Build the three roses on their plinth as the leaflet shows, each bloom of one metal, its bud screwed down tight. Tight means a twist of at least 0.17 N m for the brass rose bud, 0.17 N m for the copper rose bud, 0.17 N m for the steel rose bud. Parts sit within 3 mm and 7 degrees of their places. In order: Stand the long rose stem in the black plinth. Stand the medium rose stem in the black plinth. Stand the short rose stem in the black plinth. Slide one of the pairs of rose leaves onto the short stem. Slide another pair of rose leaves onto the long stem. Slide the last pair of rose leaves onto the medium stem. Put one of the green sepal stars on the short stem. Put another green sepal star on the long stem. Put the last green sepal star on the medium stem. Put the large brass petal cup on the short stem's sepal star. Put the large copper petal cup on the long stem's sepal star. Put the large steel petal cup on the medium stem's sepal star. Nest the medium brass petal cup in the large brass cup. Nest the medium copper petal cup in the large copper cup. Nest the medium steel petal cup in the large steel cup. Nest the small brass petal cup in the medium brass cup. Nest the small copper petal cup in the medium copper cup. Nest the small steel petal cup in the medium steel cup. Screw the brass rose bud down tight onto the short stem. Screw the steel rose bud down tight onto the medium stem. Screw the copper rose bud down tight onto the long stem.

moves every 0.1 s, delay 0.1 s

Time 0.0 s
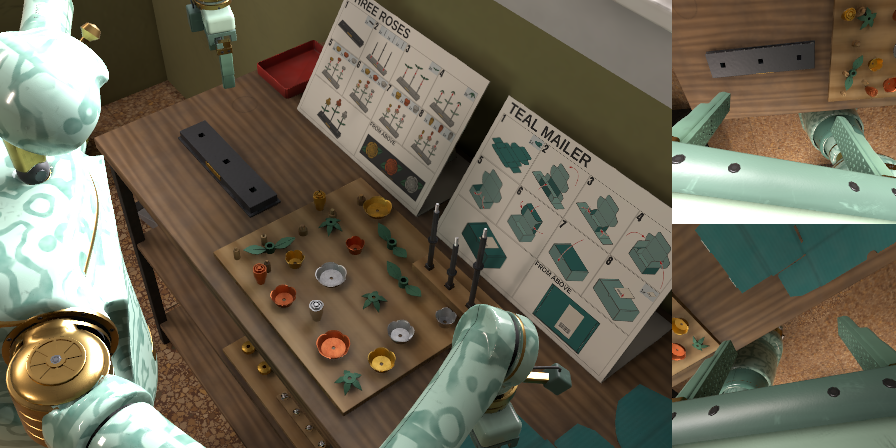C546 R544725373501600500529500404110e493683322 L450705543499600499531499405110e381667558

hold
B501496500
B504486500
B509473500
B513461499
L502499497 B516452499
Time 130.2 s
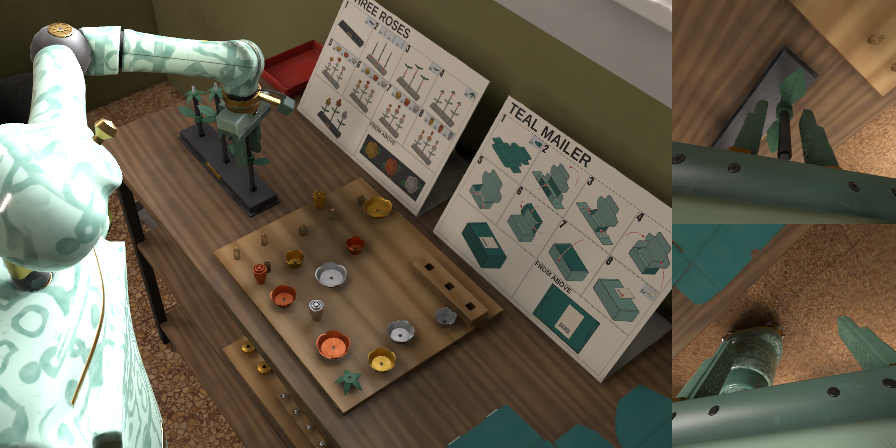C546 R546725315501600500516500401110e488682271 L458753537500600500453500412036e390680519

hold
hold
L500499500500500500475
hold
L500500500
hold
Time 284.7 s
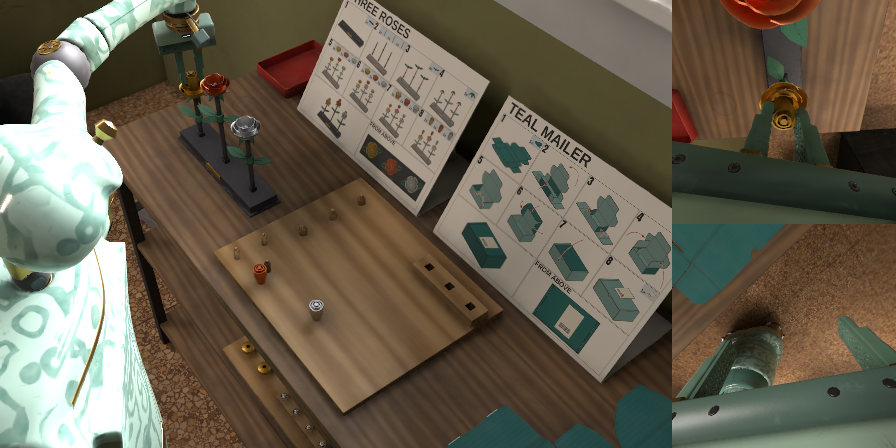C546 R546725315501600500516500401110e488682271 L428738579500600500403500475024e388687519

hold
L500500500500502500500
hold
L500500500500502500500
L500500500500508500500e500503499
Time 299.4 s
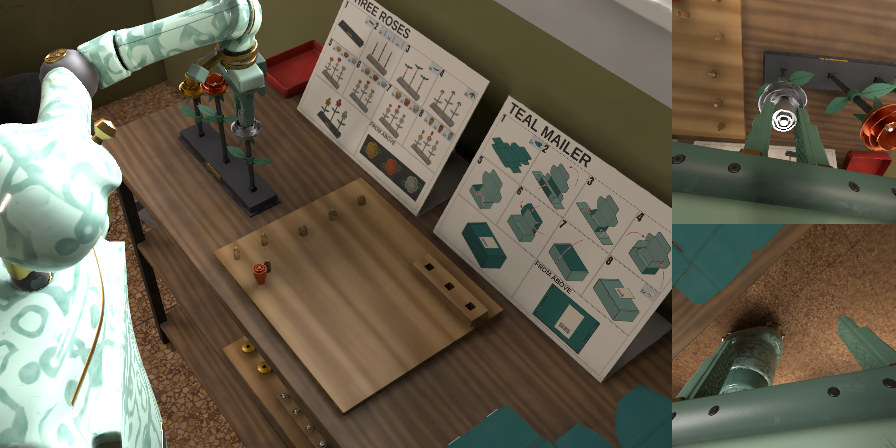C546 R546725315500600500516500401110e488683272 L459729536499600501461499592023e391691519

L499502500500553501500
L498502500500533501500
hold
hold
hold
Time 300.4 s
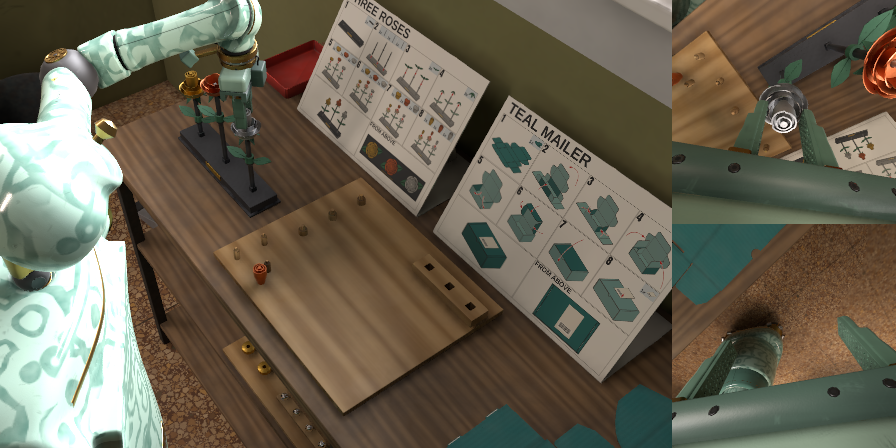C546 R546725315500600500516500401110e488683272 L458729536499600500504500600035e391691519

L500499500501444499500
L500499500501445499500
L499499499501444499500
L499500499500444499500e499498500
L500500500500444500500
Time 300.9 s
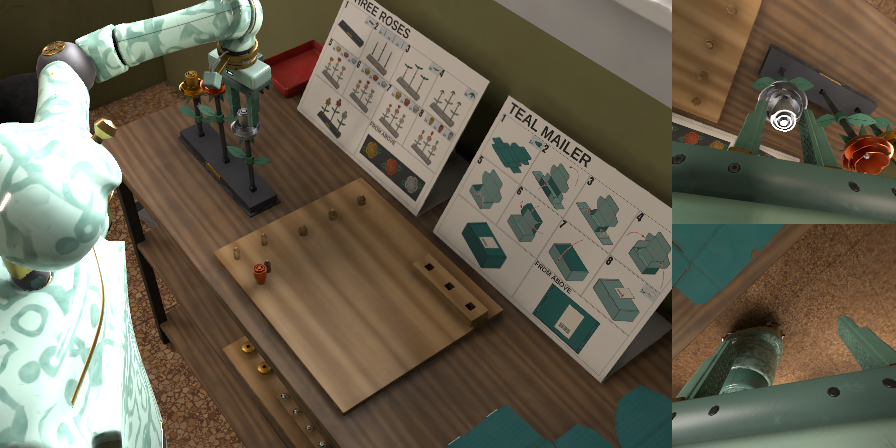C546 R546725315501600500516500401110e488683272 L458729536499600501416498555035e390688519

L500500500501444500500
L500499500501444500500
L499499499501444499500e501498500
L500499499501444499500
L500500500500445499500
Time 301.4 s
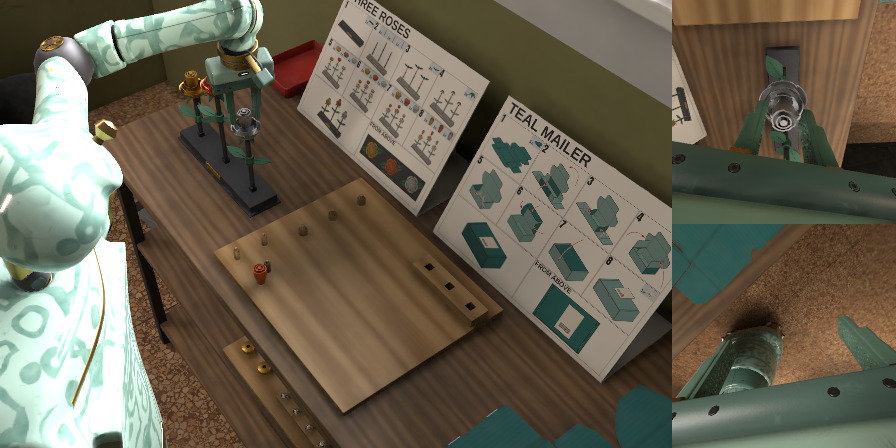C546 R546725315501600500516500401110e488683272 L458729536498600501411499455035e390686519

L499500500500445500500e500499499
L499499500501444500500
L500499500501444499500
L500500500500444499500
L500500500500445499500
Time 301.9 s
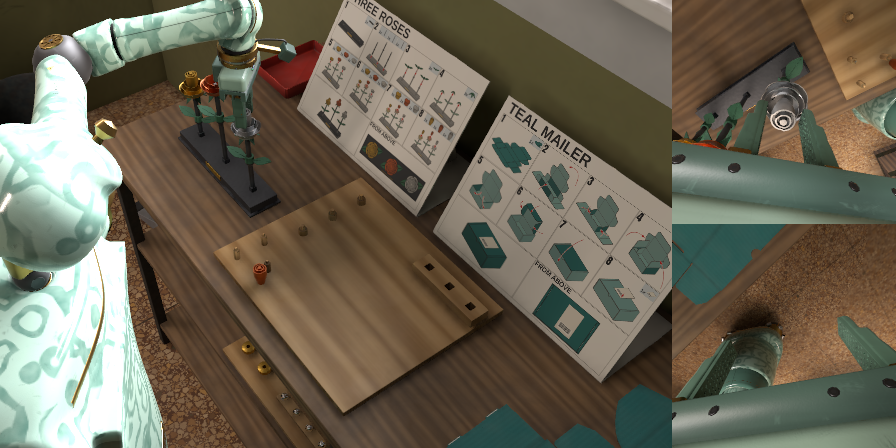C546 R546725315501600500516500401110e488683272 L458729536498600501494501400035e390684519

L500499500501445500500e500498500
L500499500501445500500
L500499499500444499500
L499500499500444499500e499498501
L499500500501444500500
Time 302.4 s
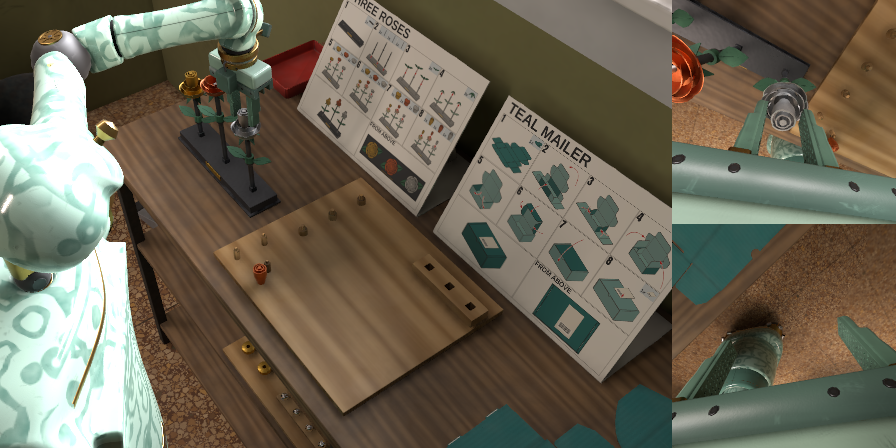C546 R546725315500600500516500401110e488683272 L459728536499600500583501445035e390682519

L500499500501445500500
L500500500501444499500e499500501
L500499500501448499500
L499499500500467499500
hold
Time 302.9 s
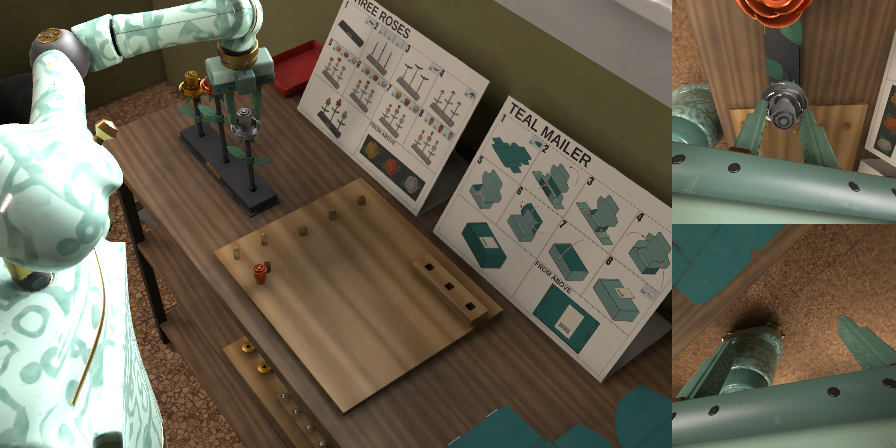C546 R546725315500600500516500401110e488683272 L458728536499600501591501543035e390682519

hold
hold
L499500500500508500465
L499500501500518500500
L499499501500534501500
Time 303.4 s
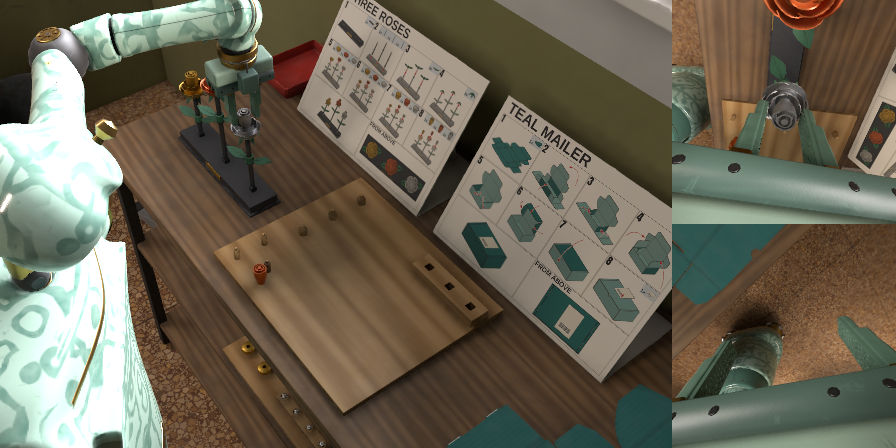C546 R546725315500600500516500401110e488683272 L458728536499600500588501548024e389681519

L499500501500548501500
L499500500500554500500e500505501
L499500500500555500500
L500500500500556501500
L500500500499556501500
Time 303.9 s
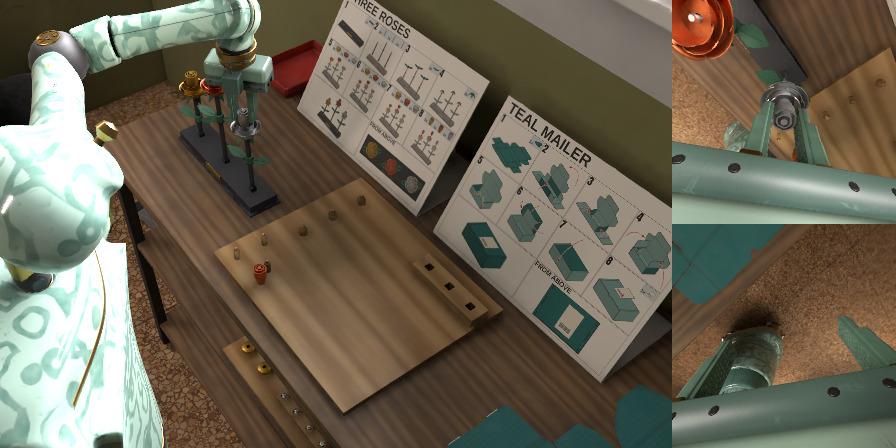C546 R546725315500600500516500401110e488683271 L458729537500600501594501466023e389683519

Re499500500 L499500500499556501500e502504500
L499500500500556501500
L499500500500556501500
L499500500500556501500e502503499
Re499497499 L499500500500555501500
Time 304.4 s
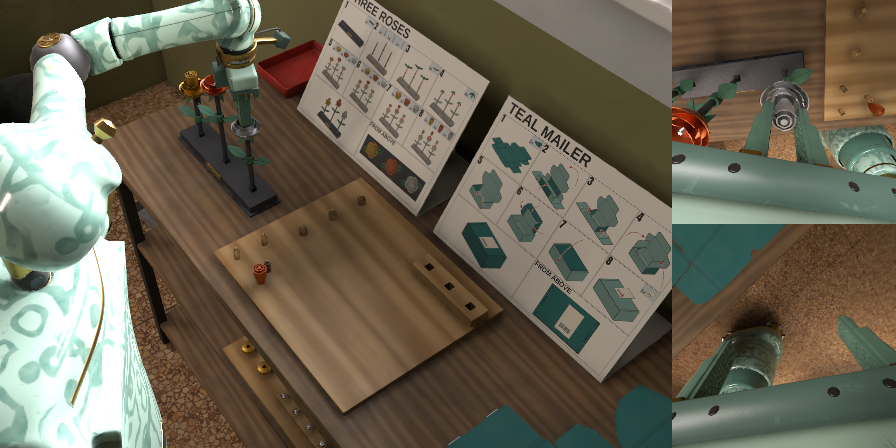C546 R546725315501600500516500401110e488683272 L458729537500600500517500401023e389684519

L499499500500556501500
L499500500500556501500e502505499
L500500500500556501500
L500499500499556501500
L499500500499556501500
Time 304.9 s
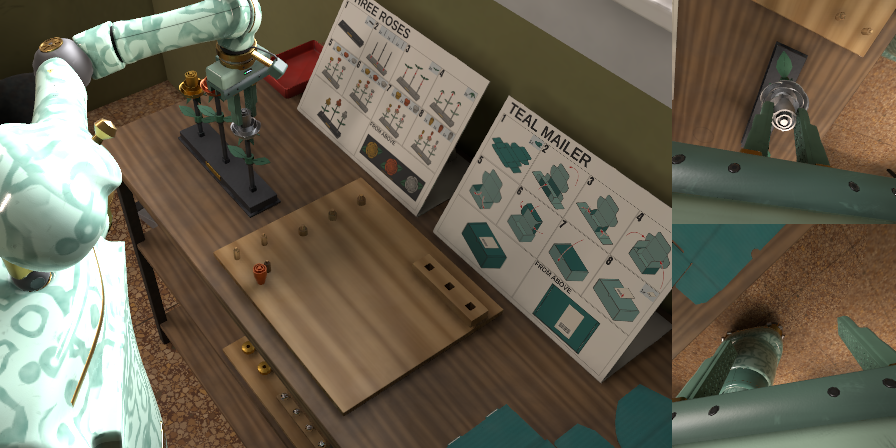C546 R546725315500600500516500401110e488682271 L458729537499600500423500436023e390686519

L499500500499556500500e500505499
L499500500499556501500
L499500500499556501500
L499500500500556501500e503504500
L499500500500555501500
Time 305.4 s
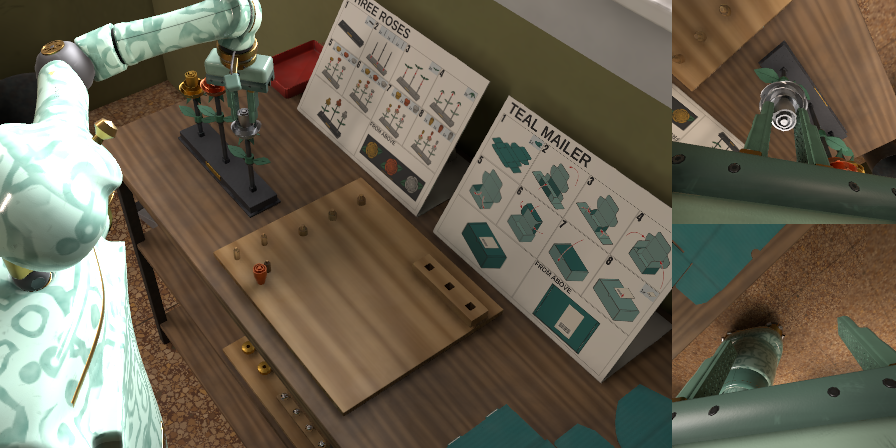C546 R546725315500600500516500401110e488682271 L458729537499600500406499534023e390687519

L499500500500556501500
L498500500500556501500e503505500
L498500500500555502500
L499500500500555501500
L499500501500552501500e504506500
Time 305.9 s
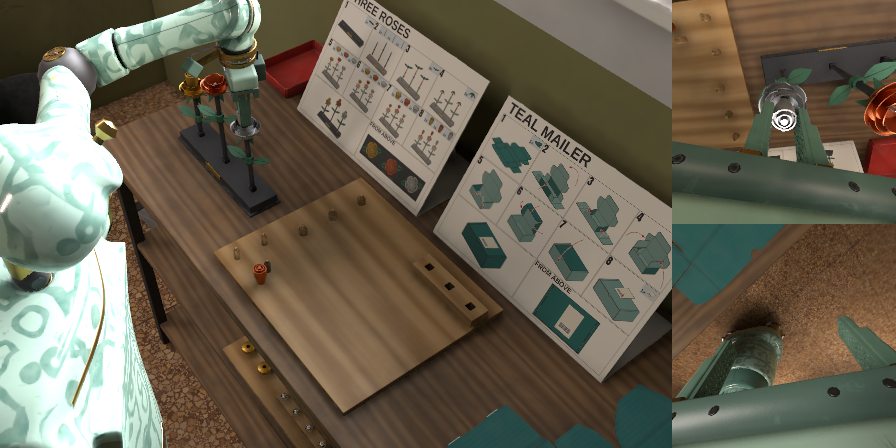C546 R546725315500600500516500401110e488682271 L458729537499600500482500598023e391690519

L499500500500533501500
hold
hold
L500499500500500500500
hold
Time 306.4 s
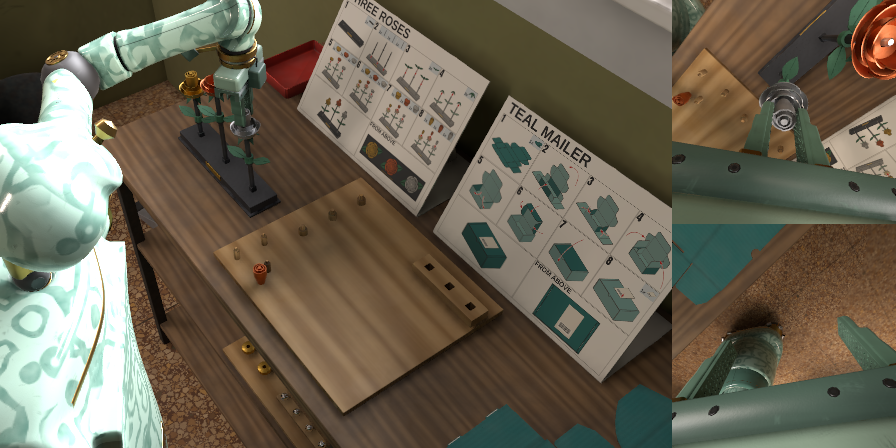C546 R546725315501600500516500401110e488682271 L458729537499600501531500595023e391692519

hold
L499499500500492500512
L499499500500482500500
L500500500500466500500
L500500500501452499500
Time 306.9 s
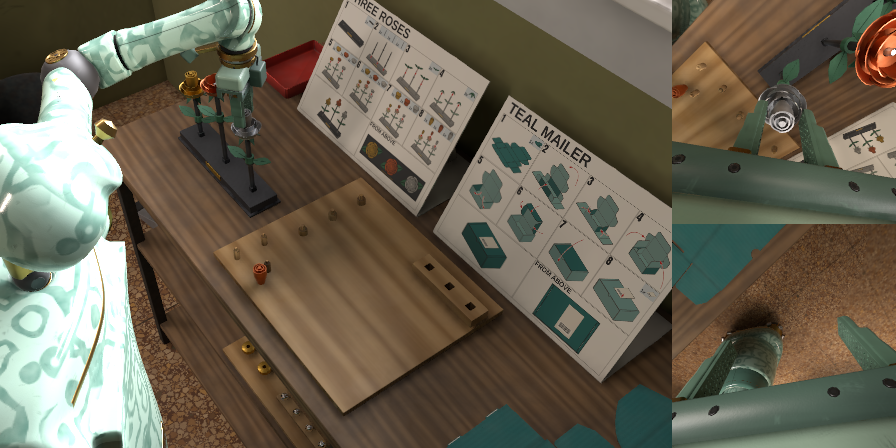C546 R546725315501600500516500401110e488682271 L458729537498600500519500598035e391691519

L500499500501446499500e499497500
L499499500501444500500
L500500500501444500500
L500500499501445499500e499497500
L500499499501444499500
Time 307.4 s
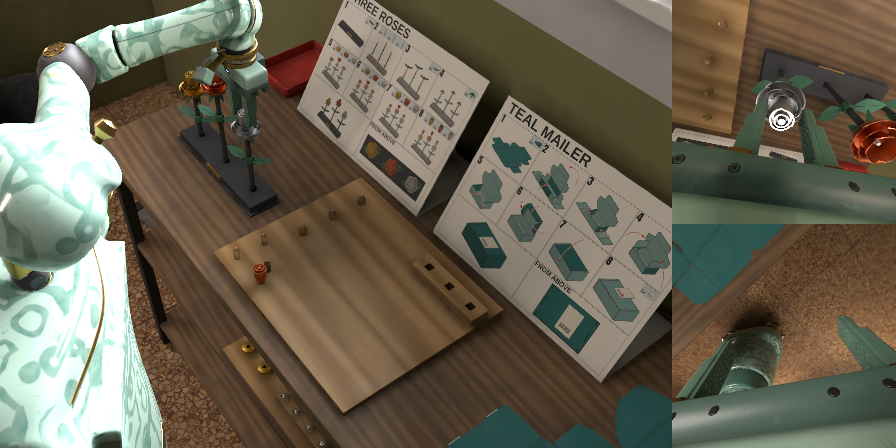C546 R546725315501600500516500401110e488682271 L458729537498600500430498571035e391688519

L499499500500444499500
L499500500500444500500e500498500
L500500500500444500500
L500499500501445500500
L500500500501444500500
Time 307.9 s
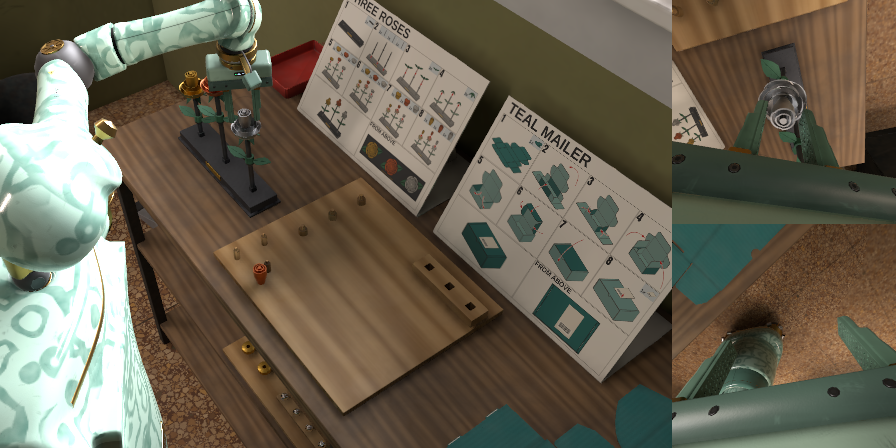C546 R546725315501600500516500401110e488682271 L458729537499600500403499475035e390687519

L500500499501444499500e499500499
L500499500500444499500
L499499500500444499500
L499500500500444500500
L500500500501444500500
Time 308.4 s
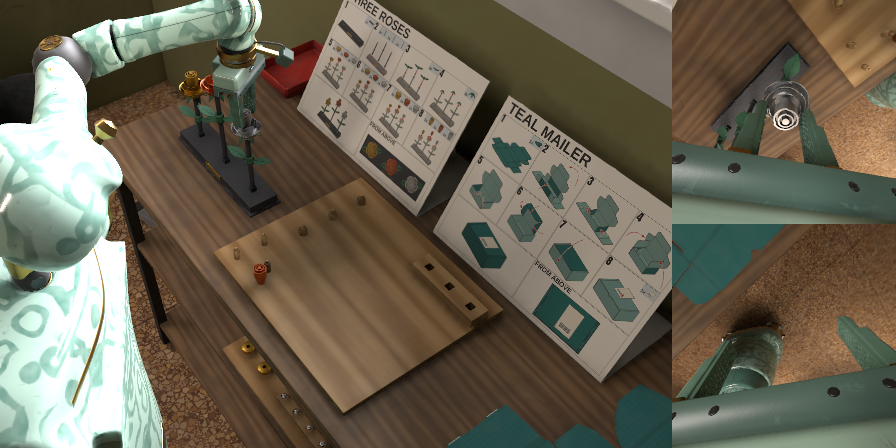C546 R546725315501600500516500401110e488682271 L458729537499600500474500404035e389685519

L500499500501445500500e500498499
L500499499500445499500
L500500500500444499500
L499500500500444500500e500498501
L499499500501444500500
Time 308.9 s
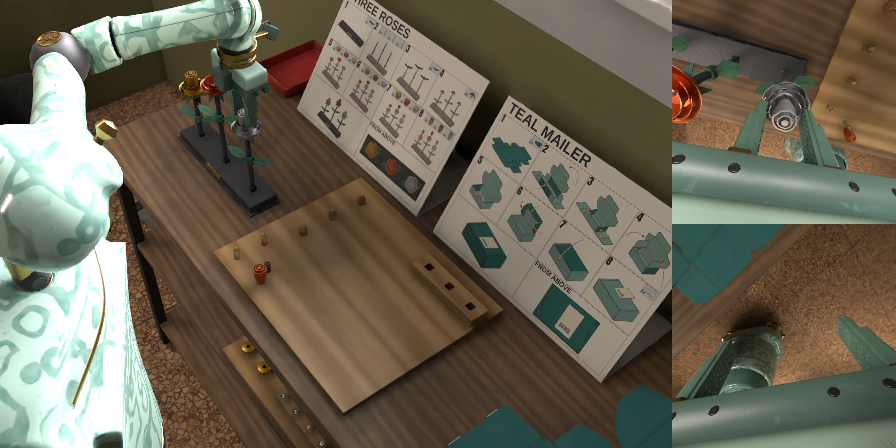C546 R546725315501600500516500401110e488682271 L458729537499600500570501429035e389683519

L500499500501444499500
L500500500501444499500
L499500500500445500500e500499501
L499499499500449500500
L500499500500467499500
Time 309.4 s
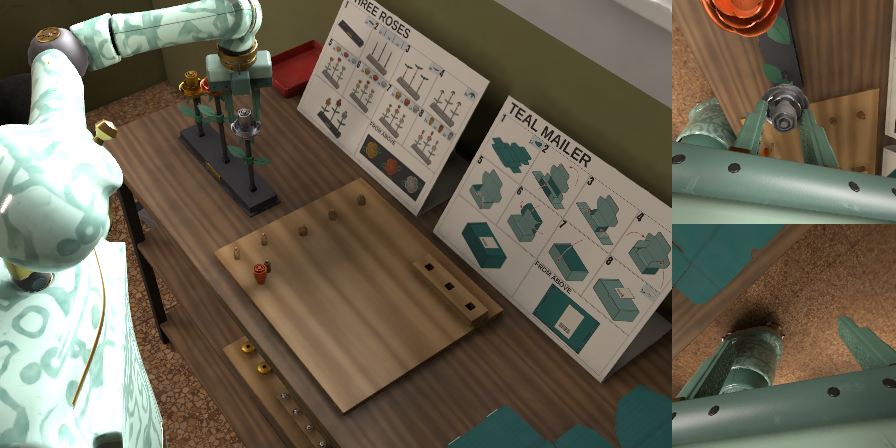C546 R546725315501600500516500401110e488682271 L458729537498600500597501524035e389681519

L500500500500488500500
hold
hold
L499499499500508500465
L499499499500519500500
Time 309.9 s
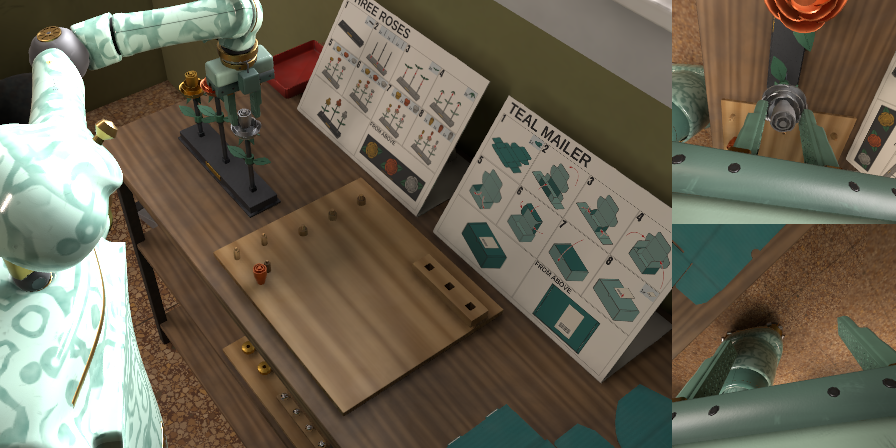C546 R546725315500600500516500401110e488682271 L458729537498600500585501552035e390681519

L500499499500535500500
Re500499500 L500499499500548500500e500505500
L500499499499554500500
L500499500499555500500
L499499500499556500500
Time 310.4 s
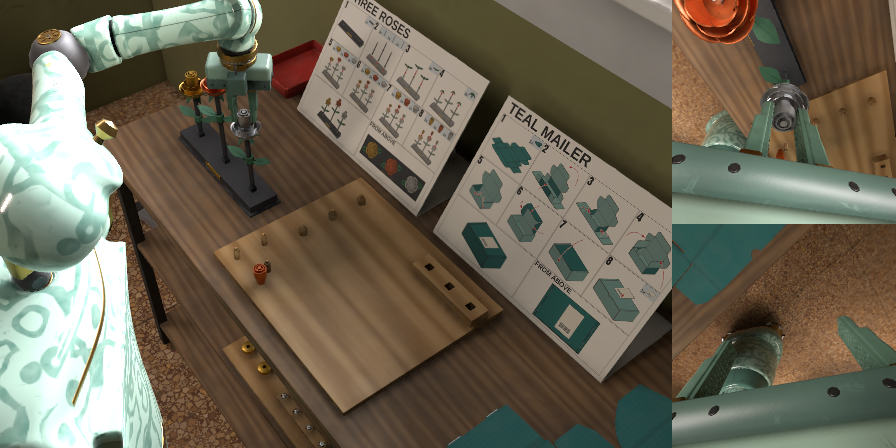C546 R546725315501600500516500401110e488682271 L458729537499600501599501486023e389682519

L499499499499556501500e500504501
L499499499499556501500
L500499500499556501500
Re500500501 L500499500499556501500e501504500
L499499499499556500500
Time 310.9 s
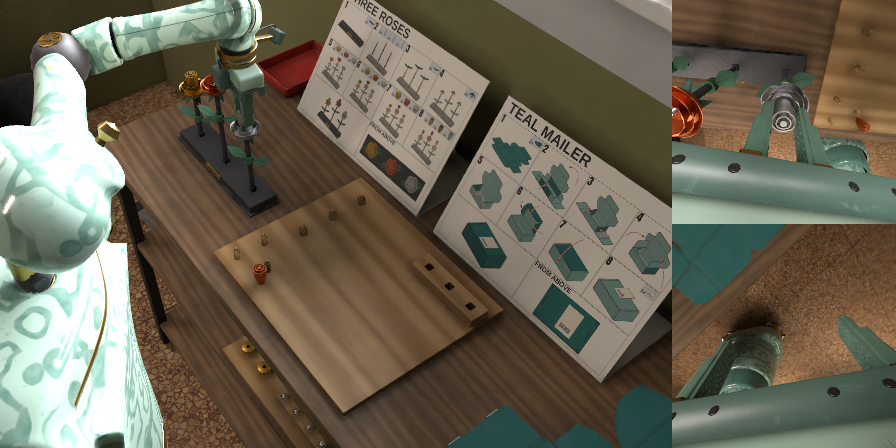C546 R546725315500600500516500401110e488682271 L458729537499600500538501407023e389683519

L499499499499556500500
L499500499499556501500
L500499500499557501500e502504499
L499499500499556501500
L499500500499556500500
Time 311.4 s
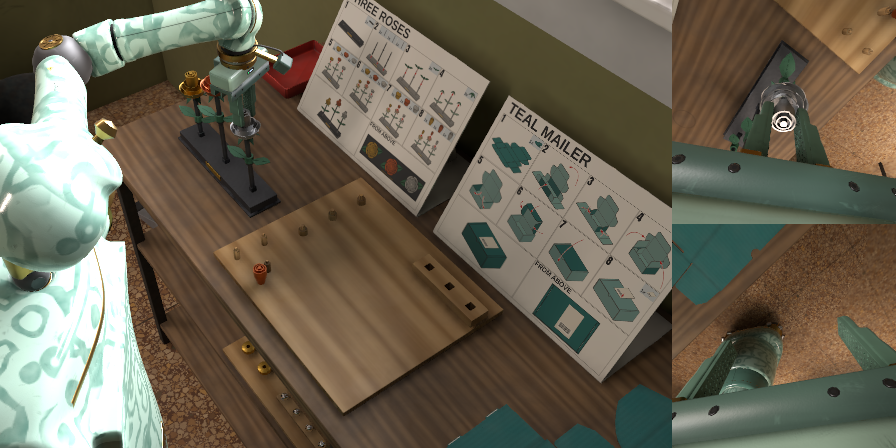C546 R546725315500600500516500401110e488683272 L458729536498600500439499421023e390685519

L499500499499556500500e500504499
L499500499499556501500
L499500500500555501500
L499500500500556501500e503504500
L499500500499556501500
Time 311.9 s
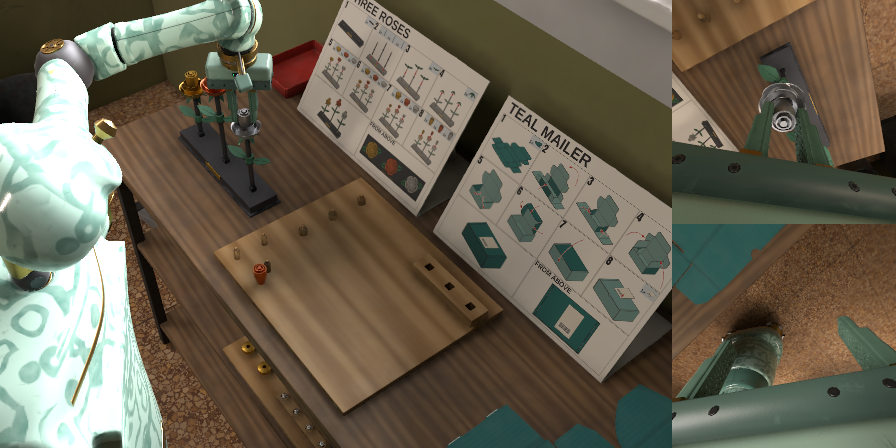C546 R546725315500600500516500401110e488682272 L458729536499600500401499513023e390687519

L499500501499556501500
L499500500500556501500e503505500
L499500500500556501500
L499500500499555501500
L499500500499556501500e503505500
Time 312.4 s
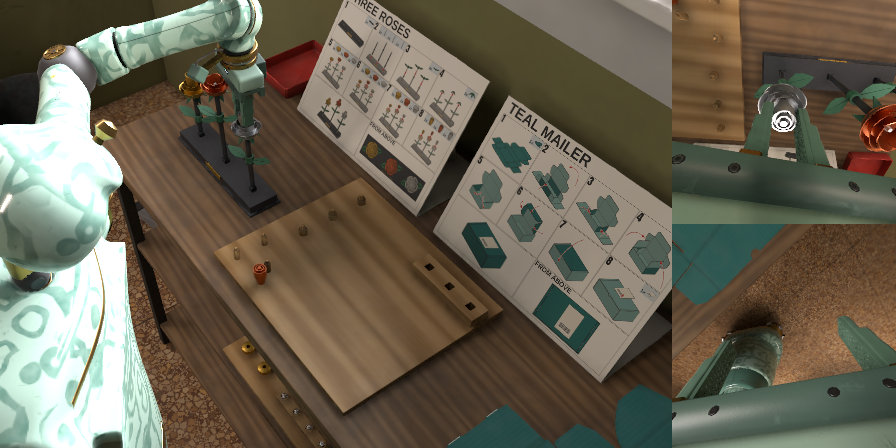C546 R546725315500600500516500401110e488683271 L458729536498600501462499593023e391690519

L500500500499553500500
L500500500499532500500
L500500500500512500500
hold
hold
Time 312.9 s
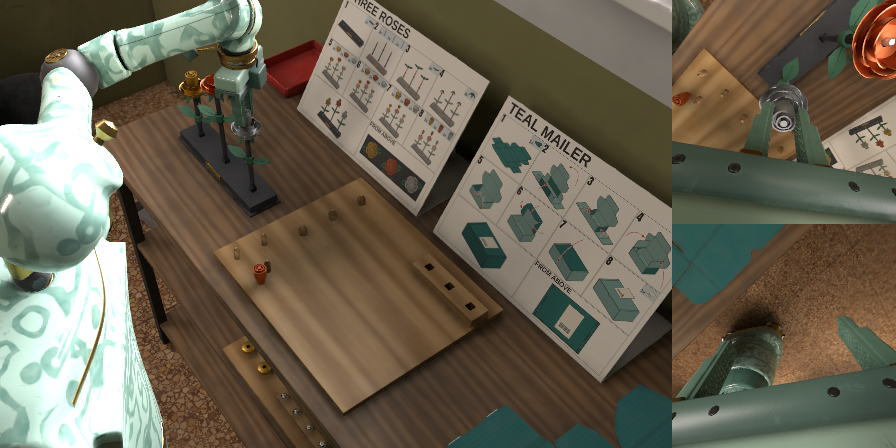C546 R546725315501600500516500401110e488683271 L458729536498600501532500595023e391691519

hold
hold
L499500500500492500512
L499500500500482500500
L500500500500466499500e500499500
L500499500501452499500
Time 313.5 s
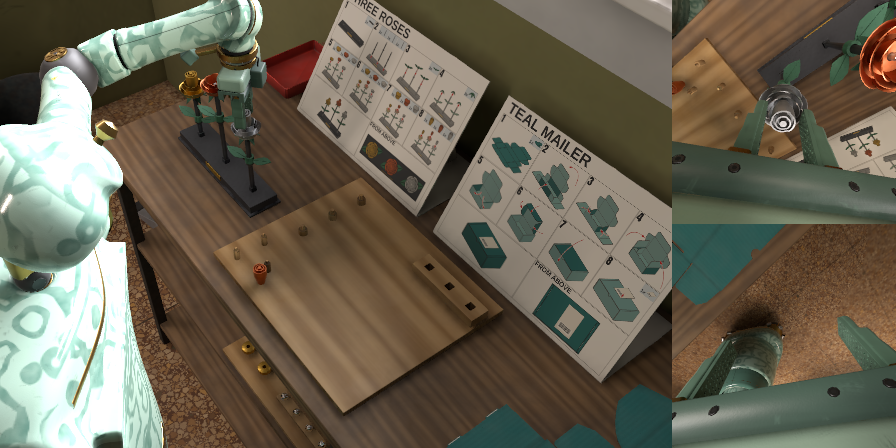C546 R546725315500600500516500401110e488683271 L458729536498600501513500599035e391691519

L499499500501446500500
L499499499501445500500e499497500
L500499499501444499500
L500500500501444499500
L500500500500444500500
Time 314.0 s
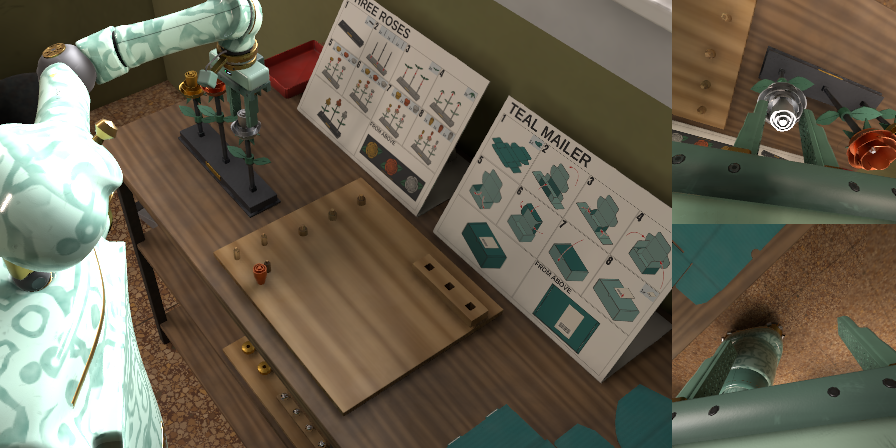C546 R546725315500600500516500401110e488683272 L458729536498600501422498563035e391689519

L500500500500445499500e500497500
L500500500501445499500
L499499499501445500500
L499499499500444500500e500498500
L500500500500444500500
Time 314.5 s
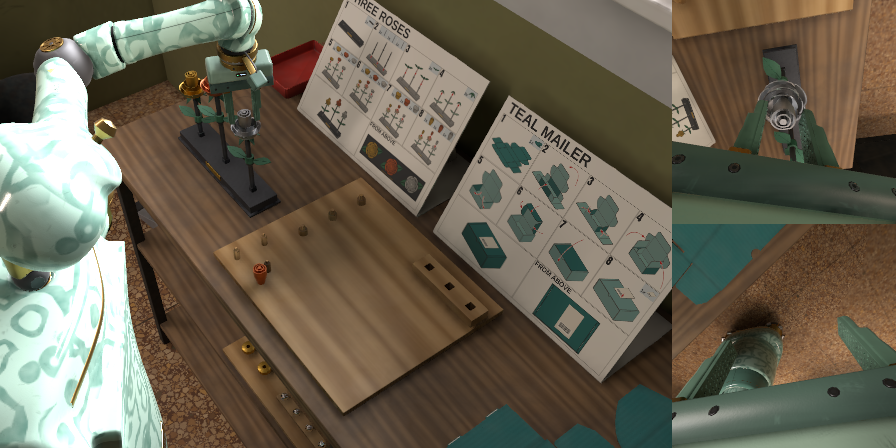C546 R546725315501600500516500401110e488682272 L458729536498600500406498465035e390686519

L500500500501444500500
L500500500501444500500
L499499500501445499500e500499499
L500499500501444499500
L500499500500444499500
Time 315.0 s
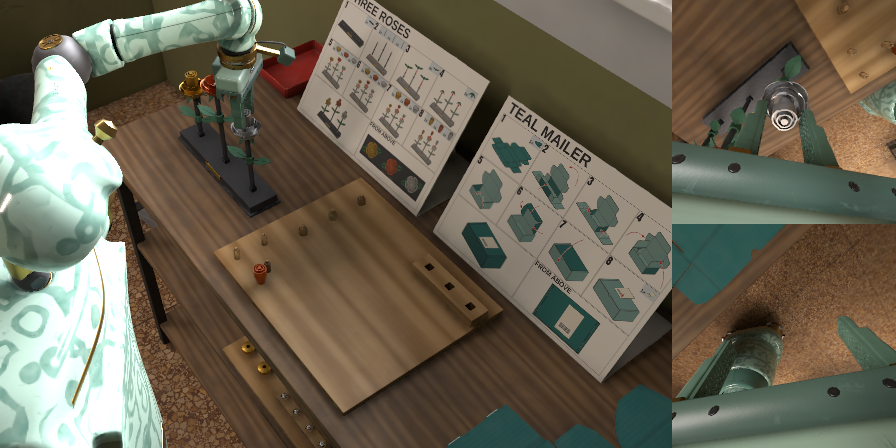C546 R546725315501600500516500401110e488683272 L458729536499600500483500401035e390685519

L500500500500444500500
L499500500501444500500e500498500
L500500499501445500500
L500499500500444499500
L500499500500444499500e499498501
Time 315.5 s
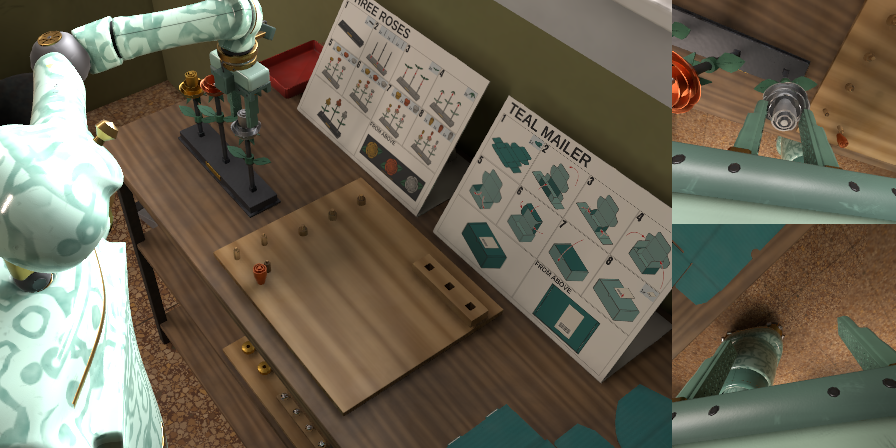C546 R546725315500600500516500401110e488683271 L458729536499600500577501436035e389683519

L499500500501445500500
L499500500501444500500
L499500499501444499500e498498500
L500499500501448499500
L500499500500467500500
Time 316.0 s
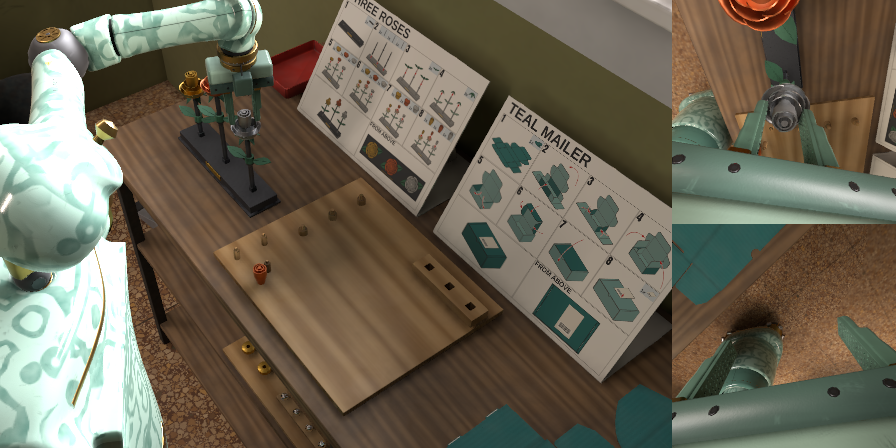C546 R546725315500600500516500401110e488683271 L458729536499600501594501534035e389681519

L500500500500489500500
hold
L499499499500500500500
L499499499
hold
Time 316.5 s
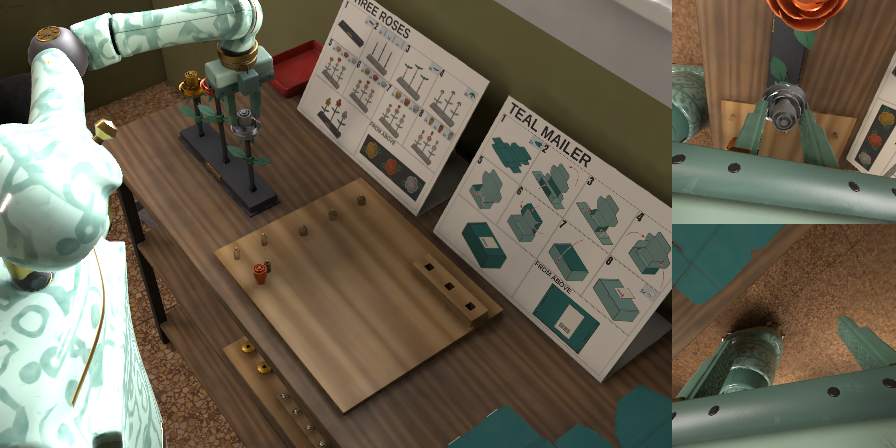C546 R546725315500600500516500401110e488683272 L458729536498600500586501552035e389681519

L500500500500502500465
L499500500500508500500
L499499500500517500500
L499499500500533500500e500504501
L499499500499548500500
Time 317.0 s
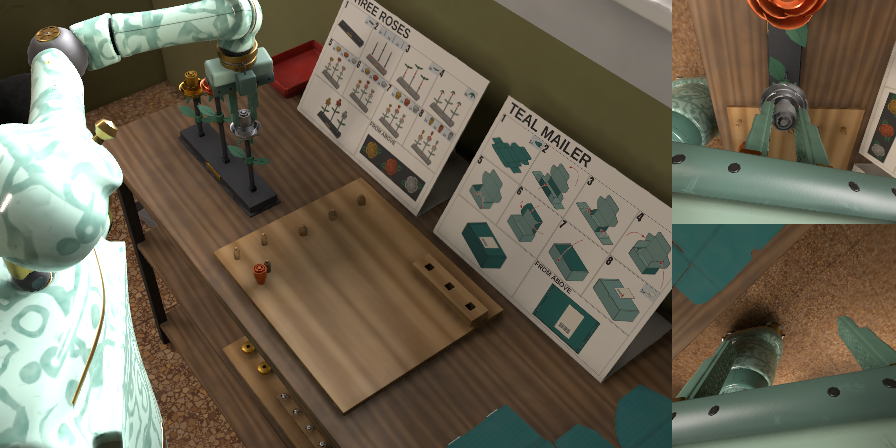C546 R546725315500600500516500401110e488683272 L458729536499600501594501534024e389681519

L499499500499554501500
L499499499499556501500e501503501
L499499499499556501500
L499499500499556501500
Re499500500 L499499500500556501500e502504500
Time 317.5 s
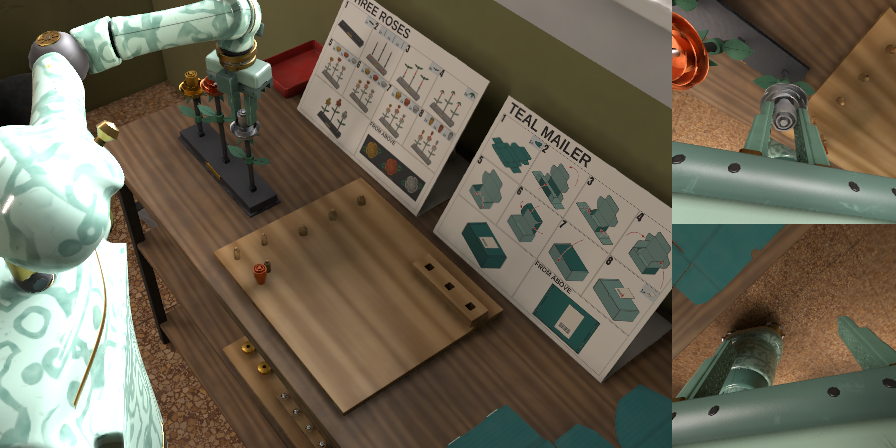C546 R546725315500600500516500401110e488683271 L458729536499600500579501438024e389683519

L499499500500556501500
L499499500500556501500
L499499500499556501500
L499499500499555501500e502503499
L499499499500555501500
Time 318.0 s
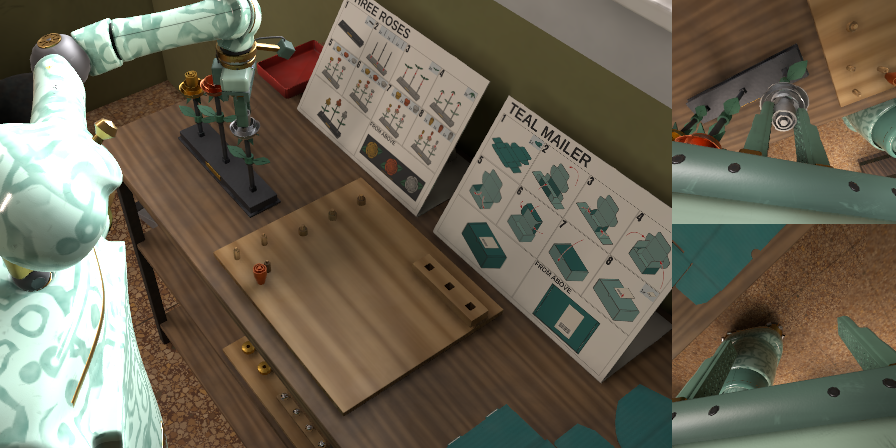C546 R546725315500600500516500401110e488683272 L458729537499600500486500401024e389684519

L499499499500556501500
L499499499499556501500e503504500
Re499497499 L499499500499556501500
L499499500499556501500e503504500
L499499499499556501500
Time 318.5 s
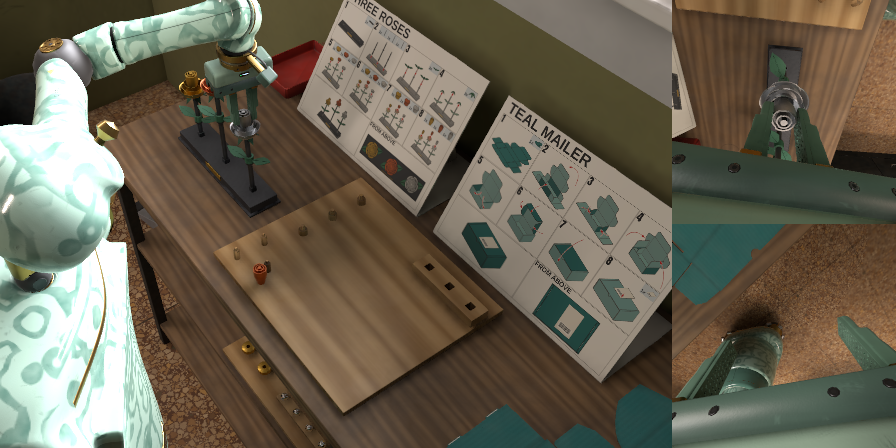C546 R546725315501600500516500401110e488683271 L458729537499600501407499462024e390686519

L499499499499556501500
L499499500499556502500e504504500
L499499500499556502500
L499499500499555501500
L499499500499556501500e502504500
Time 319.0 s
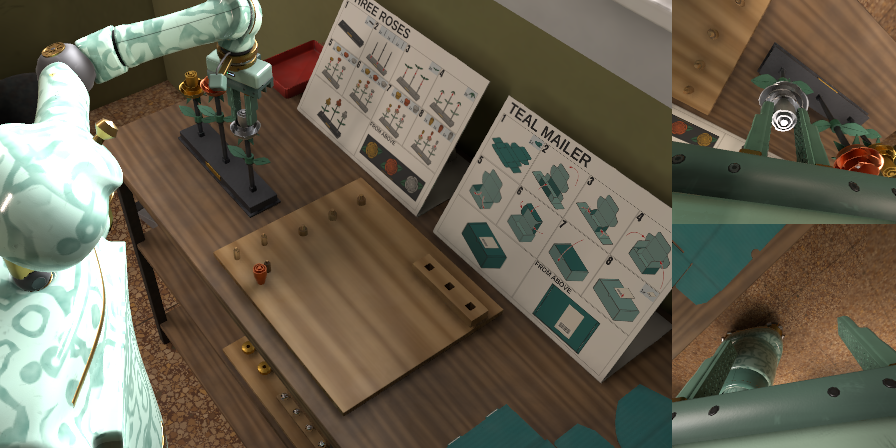C546 R546725315500600500516500401110e488682271 L458729536499600500421499561024e390688519

L499499500500556501500
L499499500500556501500
L499499500500556501500e501507499
L499499500500552501500
L500499500499532500500
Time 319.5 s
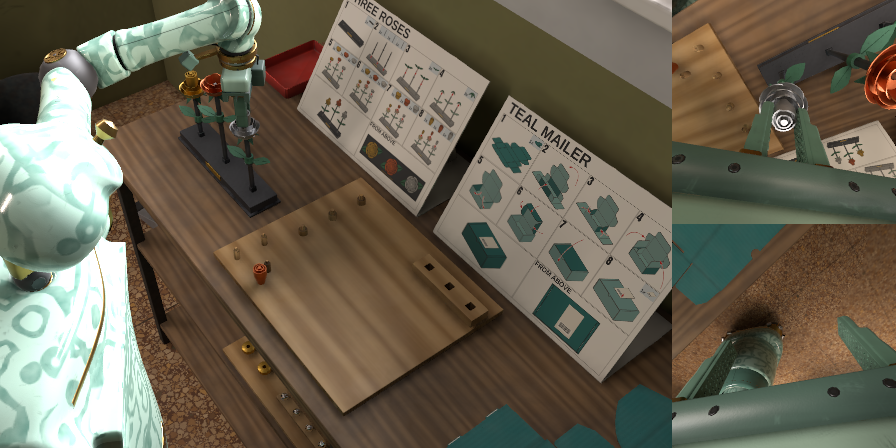C546 R546725315501600500516500401110e488682271 L458729536499600501512499599024e391691519

L499499499499512500500
hold
L499499500500500500500
hold
L500499500500499500512
